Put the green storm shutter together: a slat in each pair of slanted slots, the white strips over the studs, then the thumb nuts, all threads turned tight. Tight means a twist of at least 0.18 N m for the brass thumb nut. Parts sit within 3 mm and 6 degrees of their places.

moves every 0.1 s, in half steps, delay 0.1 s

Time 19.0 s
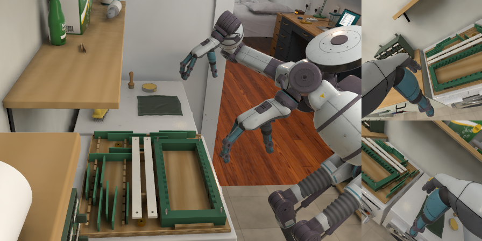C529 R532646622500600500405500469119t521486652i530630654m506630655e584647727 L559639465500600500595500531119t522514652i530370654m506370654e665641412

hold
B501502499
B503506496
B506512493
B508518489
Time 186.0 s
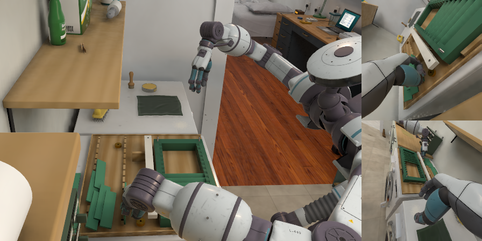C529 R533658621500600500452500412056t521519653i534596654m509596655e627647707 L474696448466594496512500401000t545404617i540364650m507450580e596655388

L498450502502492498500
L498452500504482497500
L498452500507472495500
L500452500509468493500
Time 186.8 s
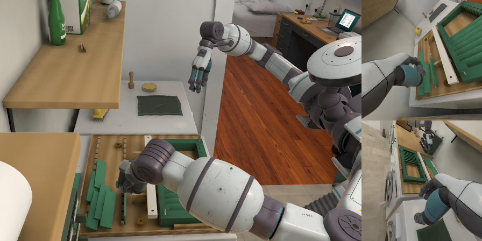C529 R533658621500600500452500412056t521519653i534596654m509596655e627647707 L474674448475597495544507410000t545404617i540364650m507450580e598643386

L498448502509464493500
L498452504509464493500
L495458509511466495500
L494470519511466495500e500470504
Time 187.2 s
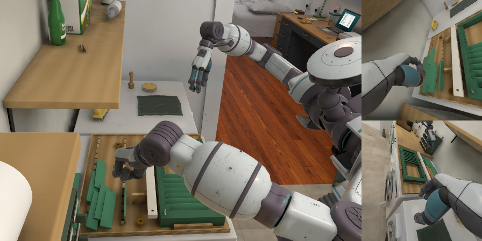C529 R533658621500600500452500412056t521519653i534596654m509596655e626647707 L474663449482598496567509426000t545404617i540364650m507450580e599638386

L490482529509464493500
L489490541509464493500
L486498547509464493500
L486500549509464493500
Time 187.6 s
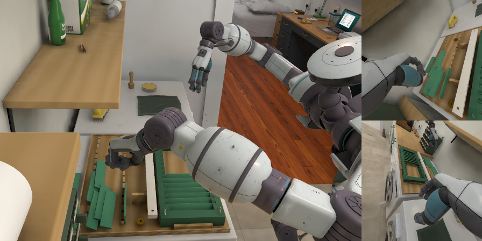C529 R533658621500600500452500412056t521519653i534596654m509596655e627647707 L472658455488599499584510447000t545404617i540364650m507450580e597632388

L486500549509466493500
L486500549509466493500e475478525
L486500549511464495500e475474527
Re500502500 L488500549509464495500
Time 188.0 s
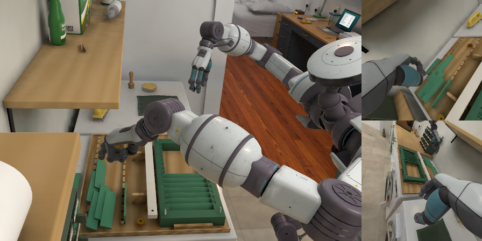C529 R533658621500600500452500412056t521519653i534596654m509596655e627647707 L469659466494600504596507472000t545404617i540364650m507450580e591628393

L488502547509464493500
L486498547509464493500
L489512539509466493500
L490518531506476497500
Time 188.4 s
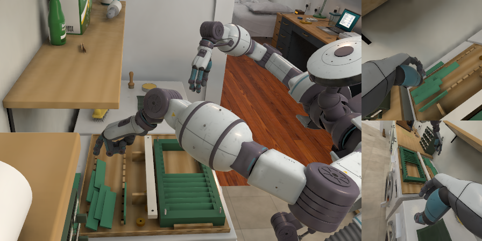C529 R533658621500600500452500412056t521519653i534596654m509596655e626647707 L467659476497599510600503500000t545404617i540364650m507450580e585623400

L493530523504486498500
L499542512502494498500
L499550506
L500554502500500500500
